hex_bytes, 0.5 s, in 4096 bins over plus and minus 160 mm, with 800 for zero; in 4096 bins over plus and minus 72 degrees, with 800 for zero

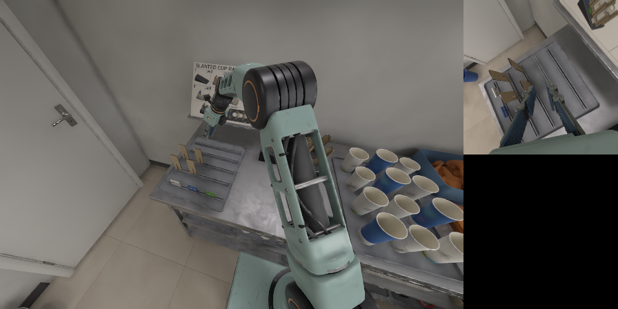R -118 501 607, -34 92 20, 57 4 82, 27. Base. Head 17 47. Camera 1570, 0 73 68, 100 0 0

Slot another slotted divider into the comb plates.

B844A0AC98707CC67CCEE800800800800800
